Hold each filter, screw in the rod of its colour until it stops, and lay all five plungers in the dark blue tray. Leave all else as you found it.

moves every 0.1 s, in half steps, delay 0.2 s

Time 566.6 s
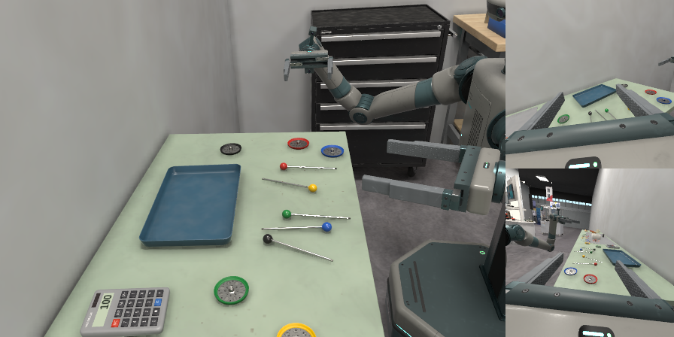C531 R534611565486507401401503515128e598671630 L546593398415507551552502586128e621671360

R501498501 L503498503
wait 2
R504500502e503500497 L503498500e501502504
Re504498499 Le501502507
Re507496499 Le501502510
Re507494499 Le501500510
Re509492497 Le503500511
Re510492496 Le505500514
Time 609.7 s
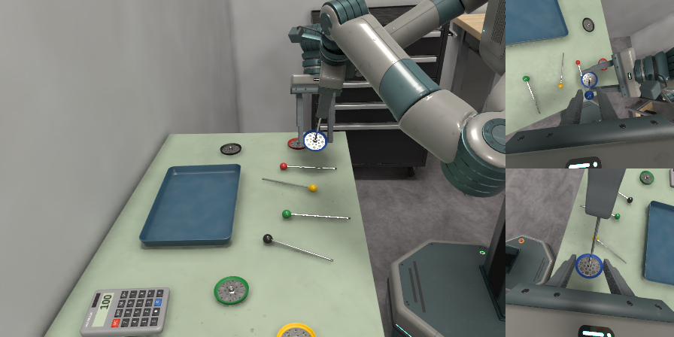C531 R531629487495591458400494499066e582601578 L534599473494587550511451587033e581579377

R501498501498510504500 L503498503507374429500
R503498503498508504500 L503498503509374428500
R503498503498508504500 L503498503509374428500
L504498502509374428500
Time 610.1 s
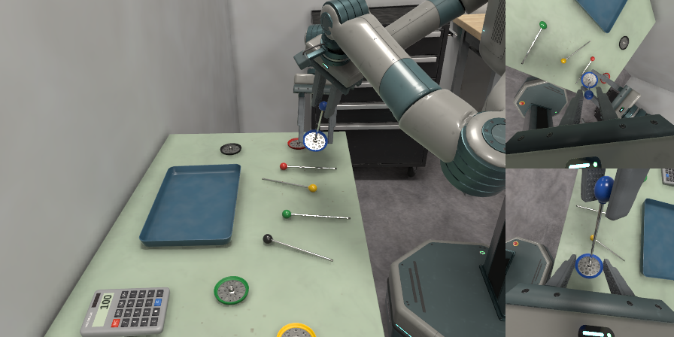C531 R531629487489590458401491505066e583603579 L534599473493587549432460562033e581578377

L504498502509380434500
R501498501 L503498500507414452500
L501498501503454475500
hold
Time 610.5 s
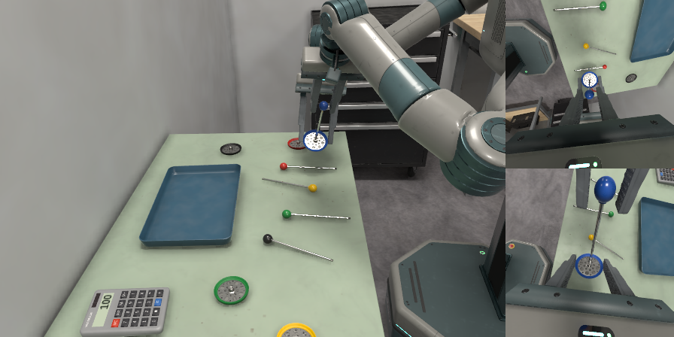C531 R531629487486590458401489509066e584604580 L534599473494587549400495495033e580578377

hold
hold
L504496502500500500467
hold
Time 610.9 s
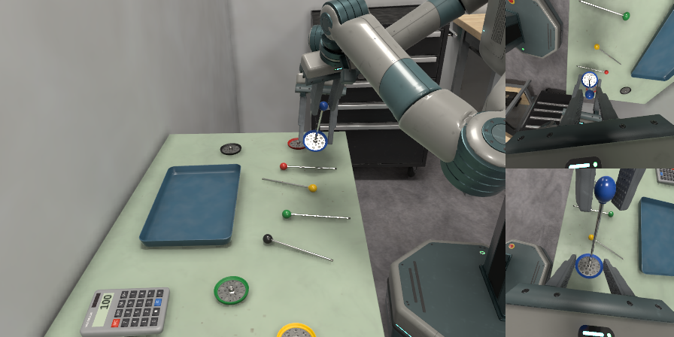C531 R531630487486590458401489509066e584604580 L533599473493587549403507475033e581578377

hold
hold
L501498501498508504500
R501498501500498500500 L501498501497542523500
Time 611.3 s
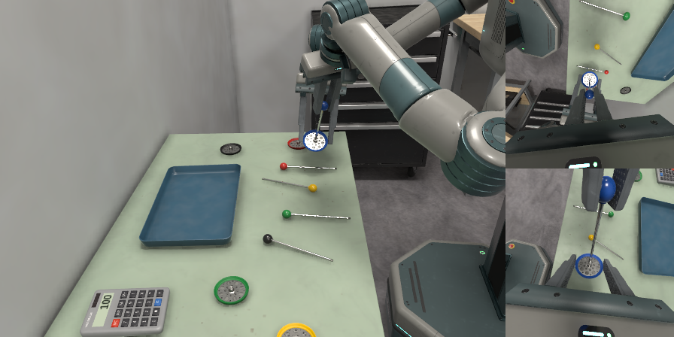C531 R531629487486590458401489509066e584604580 L534599473493587549403507475020e581578377

R503498503500496497500 L503498503493580545500
R503498503500494497500 L504498502491610563500
R504496502500492497500 L504498502491622569500
R504496502502492496500 L503498500491626572500
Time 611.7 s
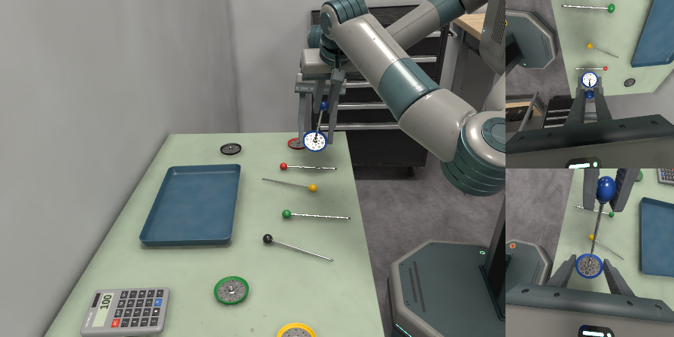C531 R531630487488590458401490507066e583604580 L534599473494587549400491503020e580578377

R504496502502490496500 L503496500491626572500
R503498500502490496500 L501498501491626572500
R504498502502490496500 L501498501491626572500
R504498502502490496500 L503498503490626570500
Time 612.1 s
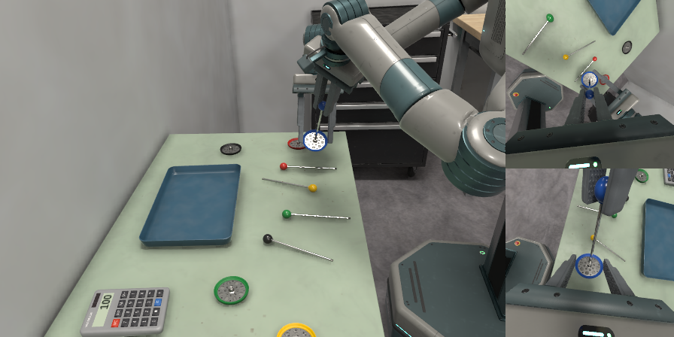C531 R531629487492590458400493503066e582602579 L534599473493587550438457566020e581578377

R504498502500490497500 L503496503491626572500
R504498502500490497500 L503496503490626573500
R503498500500490497500 L501496501491628572500
R504498502502490496500 L501496501491628572500
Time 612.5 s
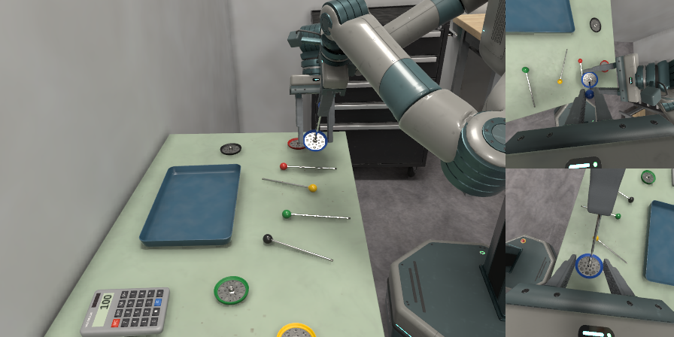C531 R531630487497591458400496498066e581600578 L534600473494587549518452586020e581578377

R503498500502490496500 L501496501491626572500
R504498502502490496500 L503498503491626572500
R504498502502490496500 L504498502491626572500
R503498503502490496500 L503498503490628570500
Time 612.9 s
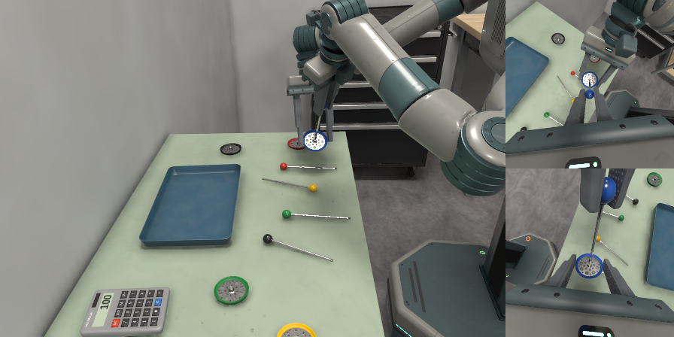C531 R531629487502591458400499492066e580599577 L534599473494587549586480547020e580578377

R503498503502490496500 L503498503490626570500
R503498503502492496500 L503498503490626570500
R503498503502492496500 L503498500491626572500
R504498502502492496500 L503496500491628572500
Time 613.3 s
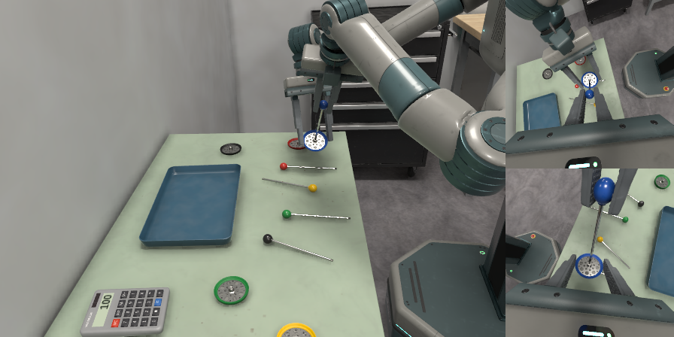C531 R532629487507591459401502486066e579597576 L534599473494587549595520476020e580578377

R503498500502492493500 L503496500490628570500
R504498502502492493500 L504496502490626570500
R503498503500492494500 L503498503491626572500
R503498503500494494500 L503498503491626572500
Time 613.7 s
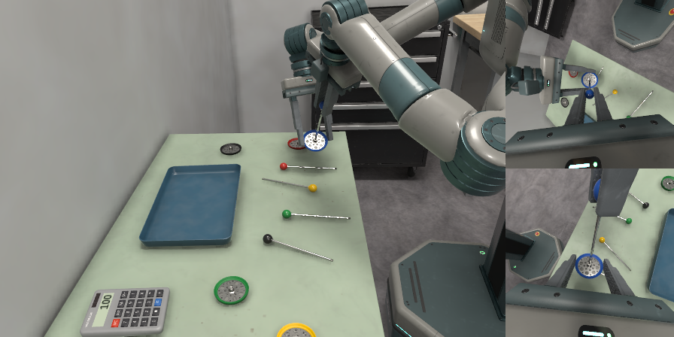C531 R532629487512591460402504481066e578595575 L534599473494587549540547421020e580578377

R503498503500496494500 L504496502491626572500
L504496502491626572500
L504496502493620568500
R501498501499500499500 L503496500493586548500
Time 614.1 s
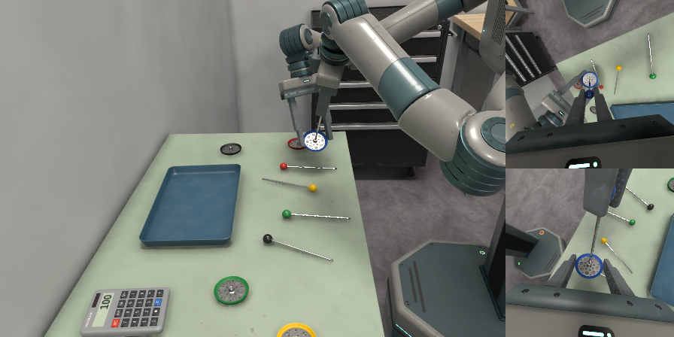C531 R532630487516591461403507477066e577594573 L533599473493587549458542420020e580578377

L503496500497546525500
hold
hold
hold
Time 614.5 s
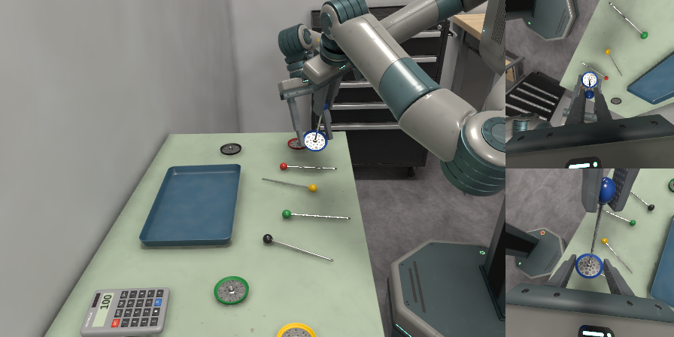C531 R532629487517591461403507476066e577593573 L533599473493587549418523448020e580578377

hold
L504498502500500500513
hold
hold
hold
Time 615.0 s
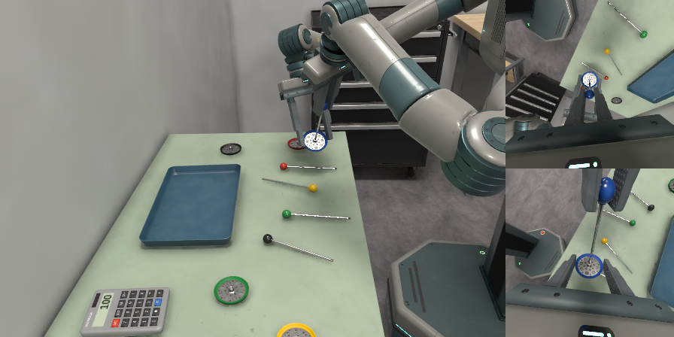C531 R532630487517591461403507476066e577593573 L533599473493587549417523449033e581578377

L503498503502478487500
L503498503504440466500
L503496503506402445500
R503496503500502503500 L501496501509382434500
R503496503500506503500 L503496500509376431500
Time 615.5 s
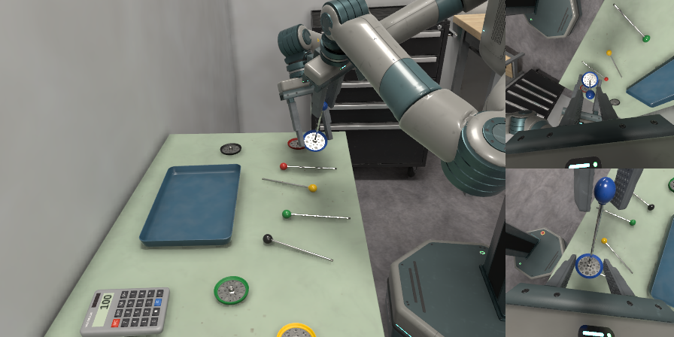C531 R532630487517591461403508476066e577593573 L534600473494587549425528440033e581578377

R501498501500508506500 L503498500509374428500
R503498500498510504500e507514502 L504498502509374428500
R501498501498510507500 L503498503509372428500
R501498501498510507500 L503498503509374428500
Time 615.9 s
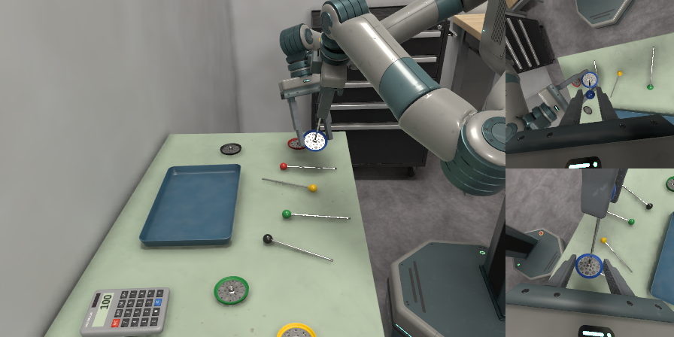C531 R532629487514591461402506479066e577594574 L534599473493587549496549413033e580578377

R501498501498510507500 L503498503510374430500e500508506
R501498501498510504500 L503498503510374430500
R503498500498510504500 L503498500509374431500
R501496501500510506500 L503498500509374428500
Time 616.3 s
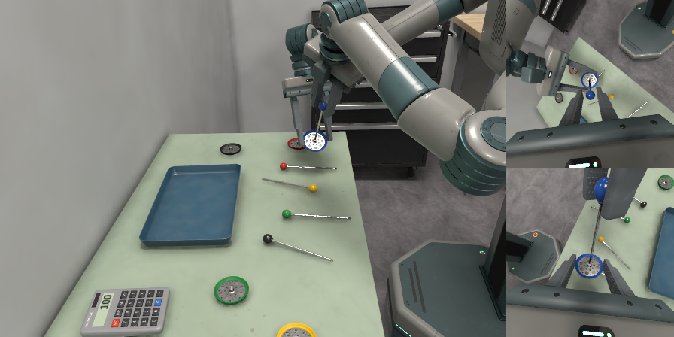C531 R532630487508591459401502484066e579597575 L534599473494587549572537442033e580578377

R501496501500510506500 L503498500509374428500
R503498503500510506500 L503498503509372428500
R503498503498510507500 L503498503507372429500
R503498503498510507500 L503496503507374429500
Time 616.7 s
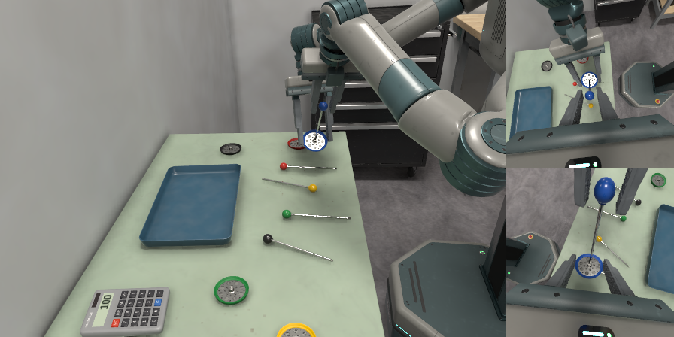C531 R531629487503591459400499490066e580598577 L534599473494587549599501510033e580579377

R501496501498510507500 L503496503510374430500
R500498500498510504500 L503498503510374430500
R501498499498510504500 L503498500510372430500
R501498501500510506500 L503498500509374428500
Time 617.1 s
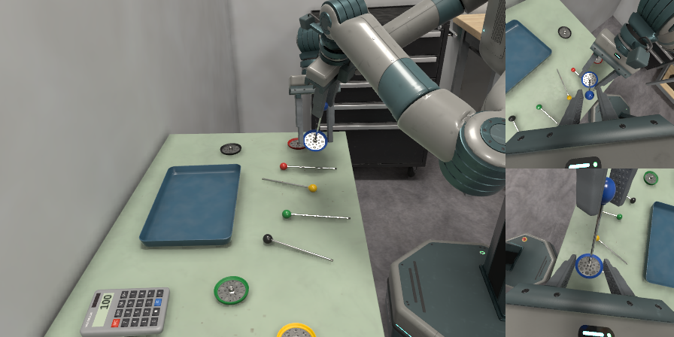C531 R531630487498591458400496497066e581600578 L534599473494587549559463572033e580578377

R503496503498510507500 L503498500509374428500
R503496503498510507500 L503498503509374428500
R501498501498510504500 L503498503507374429500
R501498501498508504500 L503498503507374429500
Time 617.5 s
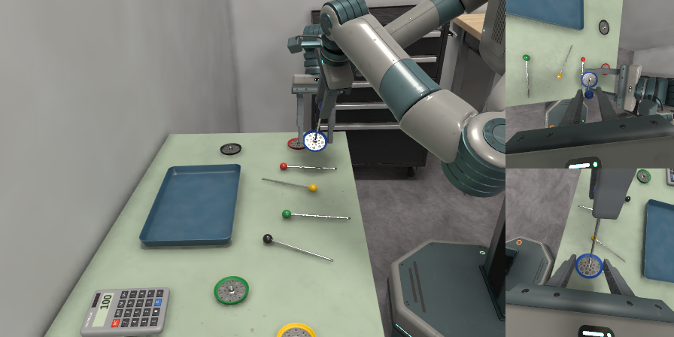C531 R531629487492591458400493502066e582601579 L534599473494587550478450584033e581578377

R501498501498508504500 L501498501507374429500
L501498501509374428500
R501496501500504503500 L501496501509374428500
L504496502507396441500
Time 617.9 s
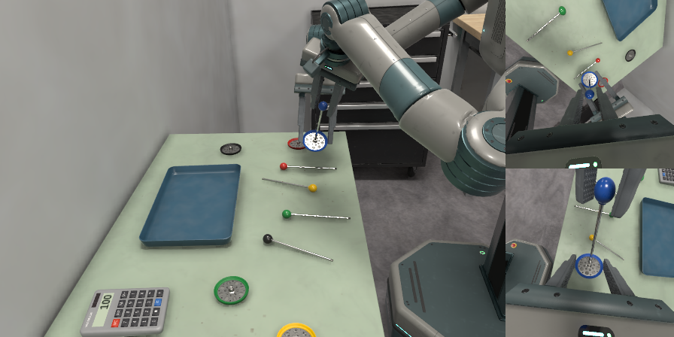C531 R531630487488590458401490508066e583603580 L534599473493587549413471539033e581578377

R501498501 L504498502504434463500
hold
hold
hold
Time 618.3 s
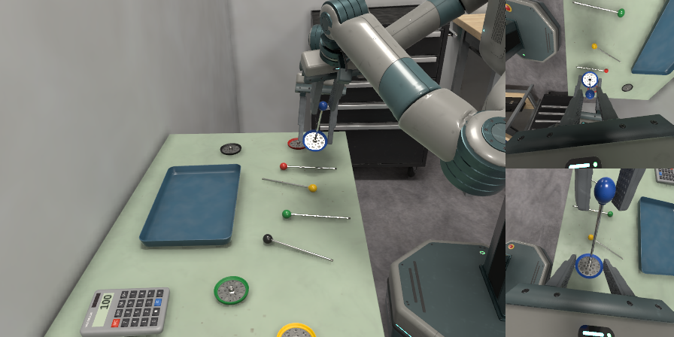C531 R531629487486590458401489509066e583603580 L534599473494587549402505479033e580578377

hold
L501498501500500500467
hold
hold
hold
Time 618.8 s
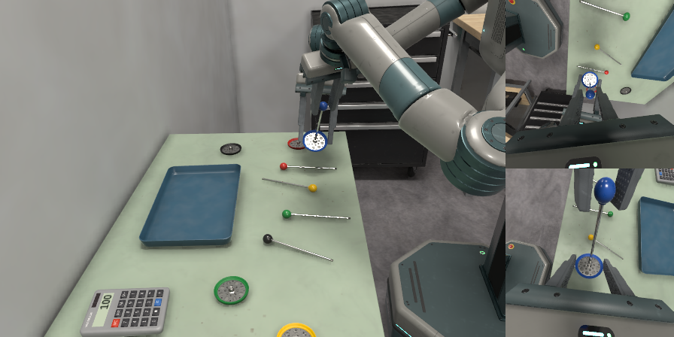C531 R531630487486590458401489509066e583603580 L534599473494587549403507475033e580578377

R501496501500498500500 L504496502498522513500
L504496502495562535500
R504496502500496497500 L504496502493598556500
R504498502500494497500 L503498503491618566500
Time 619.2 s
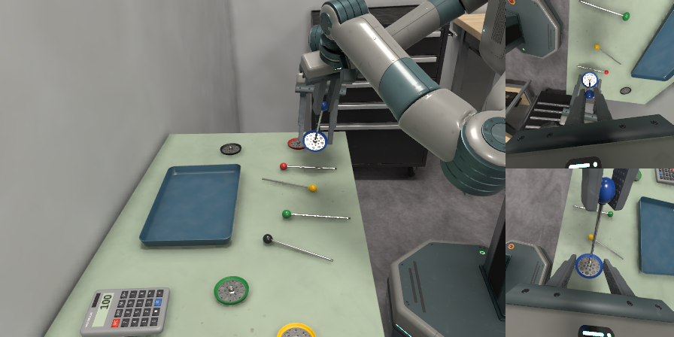C531 R531630487486590458401489509066e583603580 L533599473494587549403506477020e580578377

R504498502500492494500 L503498503491624569500
R503498503500490494500 L503498503491626572500
R503498500500490494500 L501498501491628572500
R504498502502490496500 L503498503491628572500
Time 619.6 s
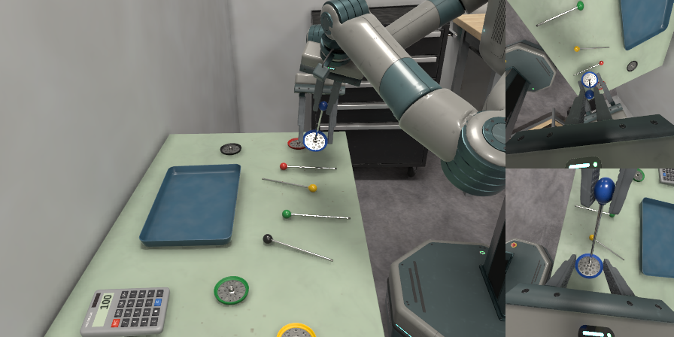C531 R531630487489590458401491506066e583602580 L534599473493587549411472537020e580578377

R504498502502490496500 L504498502491626572500
R504498502502490496500 L503496503491626572500
R504498502502490496500 L503496503491626572500
R503498500502490496500 L501496501490628570500
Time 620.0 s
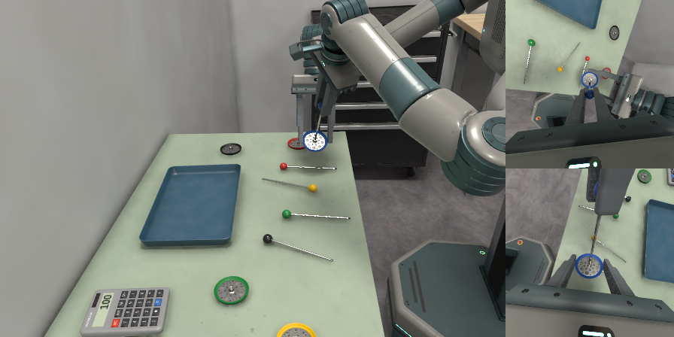C531 R531630487495591458400494500066e582601579 L534599473493587549476451584020e581578377

R504498502502490496500 L501498501491628569500
R503498500500490497500 L501498501491626569500
R504498502500490497500 L504498502493626571500
R504498502500490497500 L504496502491626572500
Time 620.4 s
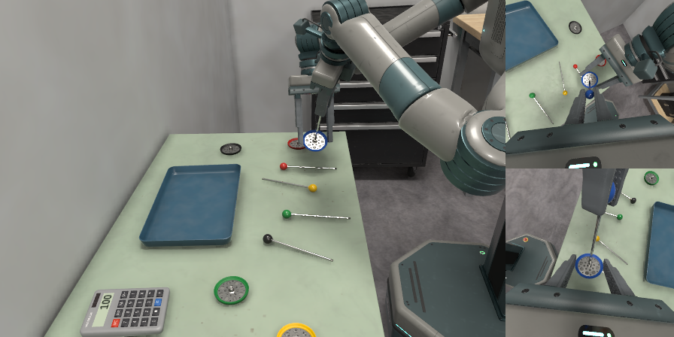C531 R531630487500591458400498495066e580599578 L534599473494587549557463573020e580578377

R503498503502490496500e495494486 L504496502491628572500
R503498503502490496500 L503496503490628570500
R503498503502492496500 L503498503490628570500
R501498501502492496500 L501498501491626569500
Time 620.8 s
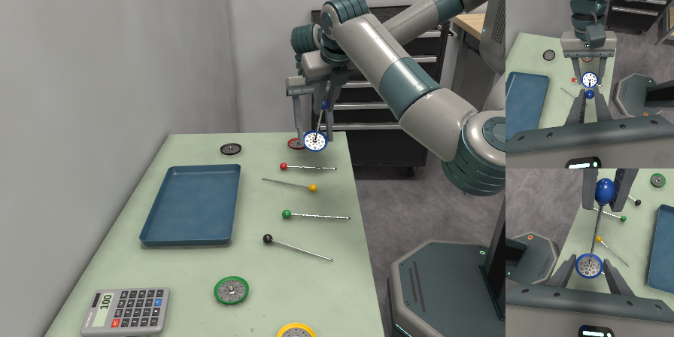C531 R532629487505591459401500489066e579598577 L534599473493587549599500513020e581578377

R503498500502492496500 L503498500491626569500
R504498502502490496500 L504496502490626570500
R504498502500490494500 L504496502491628572500
R503498503500490494500 L504496502491628572500
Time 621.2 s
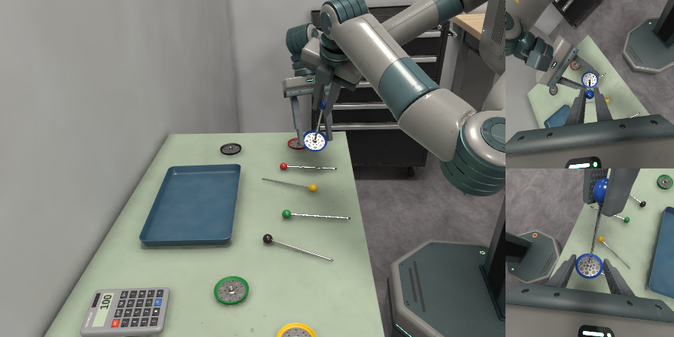C531 R532630487509591460401503484066e578596575 L533600473494587549574537444020e580578377

R503498503500492494500 L503498503491628572500
R504498502500492494500 L501498501490628573500
L503498500490628573500
L504496502490628573500
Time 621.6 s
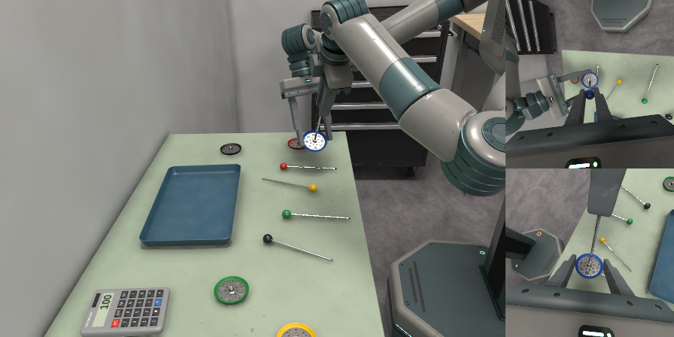C531 R532630487513591460402505479066e577595574 L534599473494587549500549413021e581578377

R503496503501496499500 L504496502491606561500
L503496503495568538500
R503498503
hold
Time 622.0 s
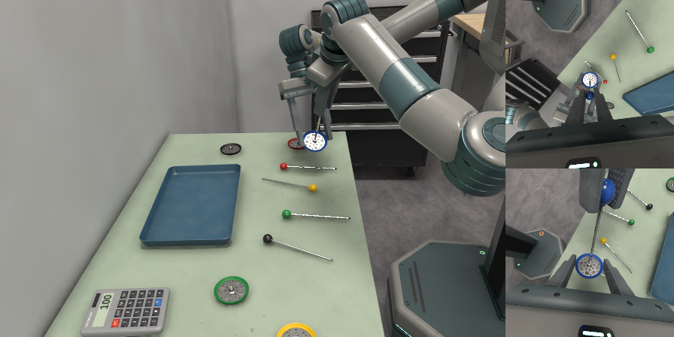C531 R532630487515591461403507478066e577594573 L534599473493587549427529438021e581578377

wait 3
R504498502
hold
R506498503
hold
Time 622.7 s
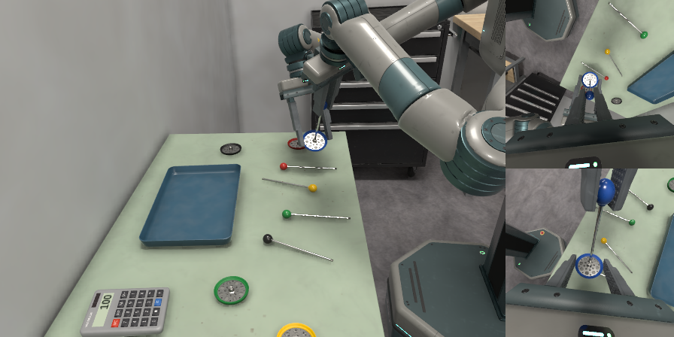C531 R532629487516591461403507477066e577594573 L534599473494587549418523448020e580578377

R504500502500498500500
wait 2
R504498502
L503496500500502503522
hold
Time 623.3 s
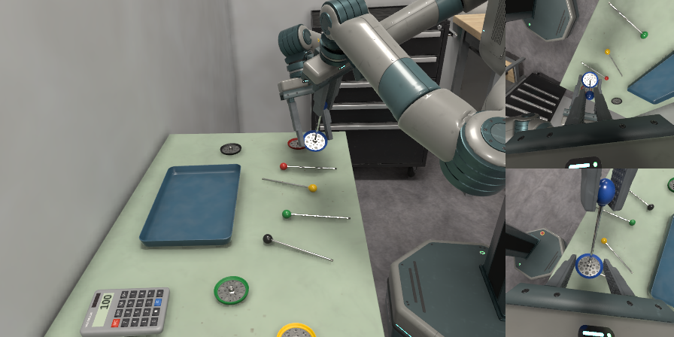C531 R532630487516591461403507477066e577594573 L534600473494587549418523448020e580578377

hold
L503498503500500500500
L503498503500492494500
L501498504500478489500
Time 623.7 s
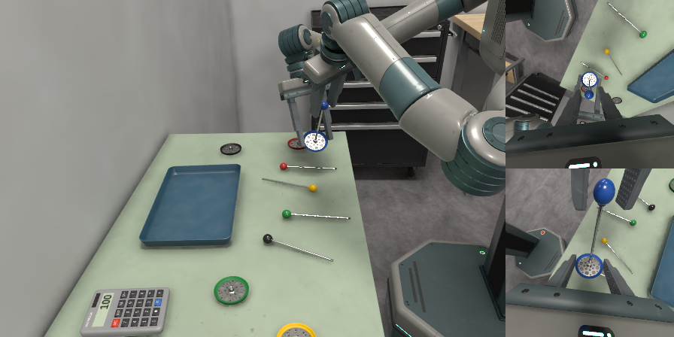C531 R532630487517591461403507476066e577594573 L534599473493587549417522449042e581578377

L501498504502452476500
L501498504505422459500
L501496501507398444500
L501498501509384437500
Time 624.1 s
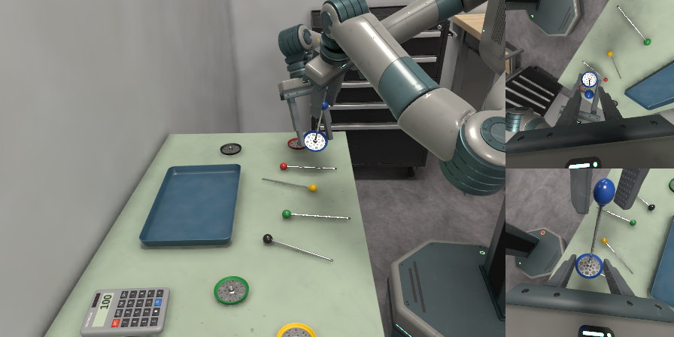C531 R532630487517591461403507476066e577594573 L533599473493587548429530436042e580578377

R503498503499502501500 L503498503509382434500
R503496506498502504500 L507500507507386432500
R504492510496504510500 L514500517510404432500e490516518
R504484516494508520500 L523502533514436434500
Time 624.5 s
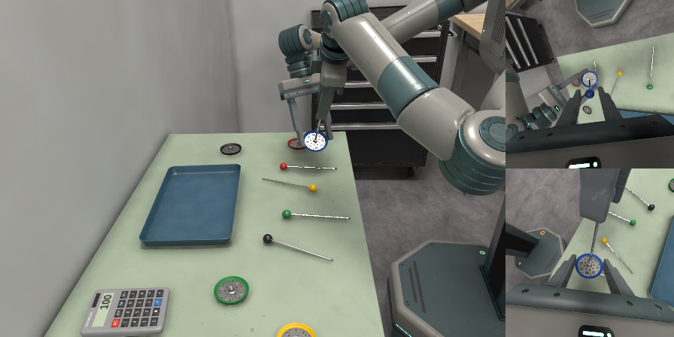C531 R532630487516591461403507476066e577594573 L533599473493587548496548412042e580578378

R505478526491514528500 L531506550523470440500
R506474530488516536500 L535508563530498444500
R508470534483518541500 L535510569537514449500
R509468536482518542500 L531512570541522450500
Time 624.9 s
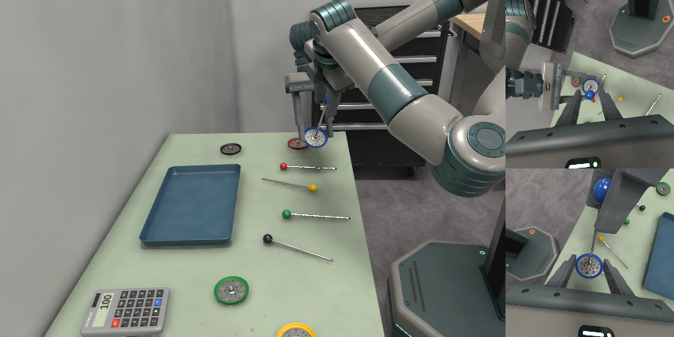C531 R532627490503590457402495482066e579597579 L537600479508583555544547423042e578581381

R508468534482520542500e556554568 L525514567542524454500
R509468533481518541500 L521514563542526457500
R508472528482516536500 L516512554539522463500
R506478524487512527500 L512508541532518473500
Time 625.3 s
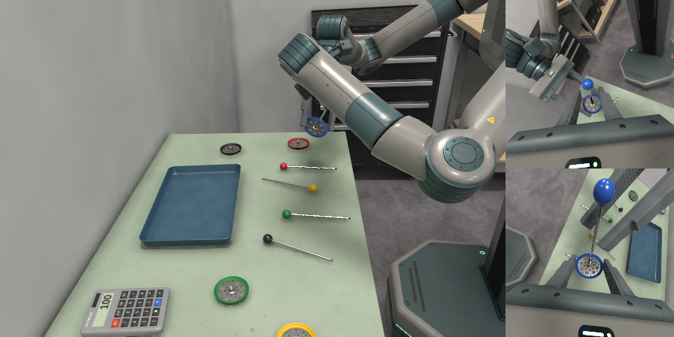C531 R533623496476583450405469494066e587605592 L541603490537562569550550429042e576591390

R505484517491508517500 L506506527520512484500
L504502513510506493500
L503500506503502497460
L503498503500500500460
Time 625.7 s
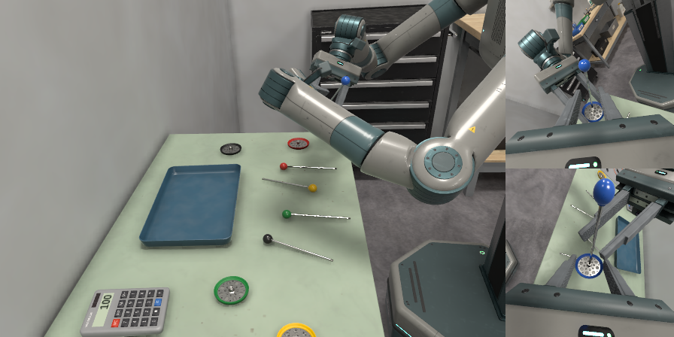C531 R534619499460574446411455504066e595612599 L543604497552542574551554433042e575600399

R503498500 L503498503500500500466
hold
hold
hold
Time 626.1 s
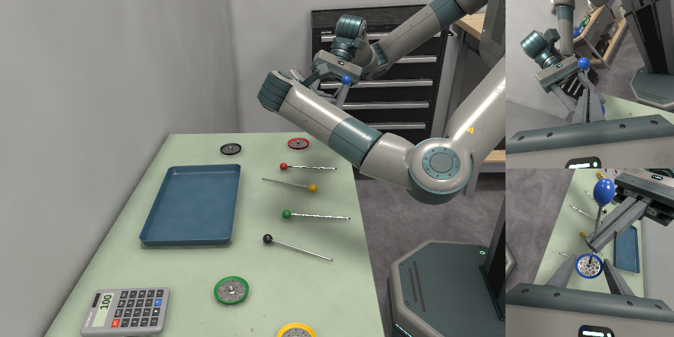C531 R534619500460574446411455504066e596612600 L543605497553541574551555433004e574600400

R503498500500500503539
hold
hold
R503498503500500500500
R506494506
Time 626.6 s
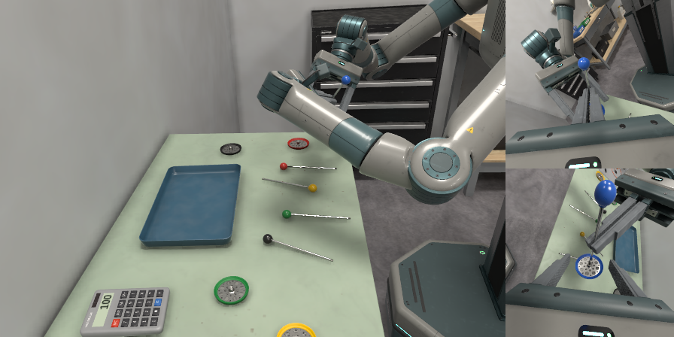C531 R534619499459574446411454504105e596613600 L543605497553541574551555433004e574600401

R508486512
R516472520 L499492496
R526454533 L490480487
R532446539 L471474470496498507500
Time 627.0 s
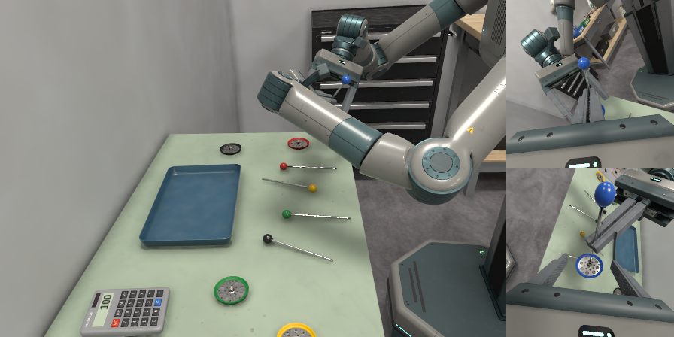C531 R534618500459574446411454504105e596612600 L543605497553541574551555433004e574600401

R529452536 L443478449490496518500
R512472527499502499500 L414498433482494533500
R484494521496510496500 L392526424476494547500
R451516521492522494483 L379548422472494557500
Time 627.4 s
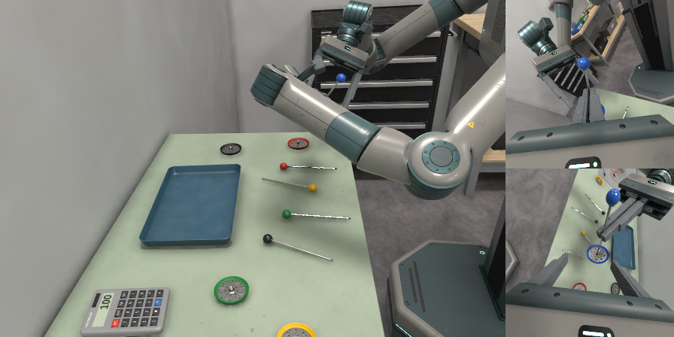C531 R539610506459574446411454504105e595609605 L536602491550546573549555432004e573597399

R413538527483538491500 L372560420467494561500
R385552535476548489500e528542474 L369562420463496563500
R366562542472556488500 L368560419460496563500
R359564543471558489500 L369560417457498563500
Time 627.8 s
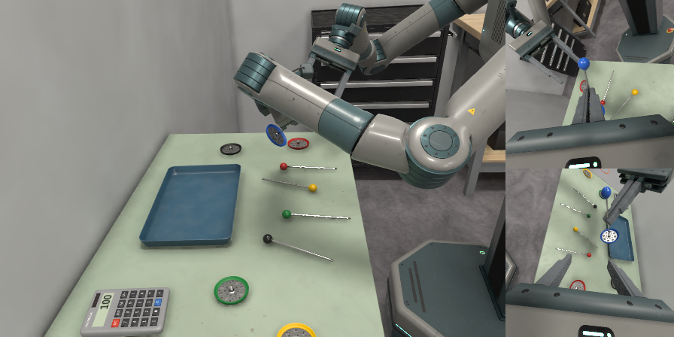C531 R529613509455572448411458520088e596610605 L516609478529569566533557425004e569588397

R357564544469558491500 L366558415456498561500
R357564544466558491500 L366556415455500560500
R357564544465558492500 L366554415453500558500
R360566545463556493500 L366552415450502555500
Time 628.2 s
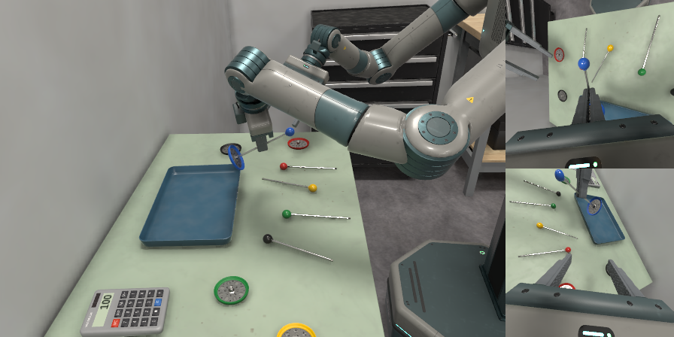C531 R505624516444567452420471553088e600617599 L493620464501588547516546413004e567582395

R362564543462554495500 L368552413449502554500
R376556541465548495500 L369550415448502552500
R403544531472540496500 L372548415446502551500
R436526522480528499500 L386550418449502545500
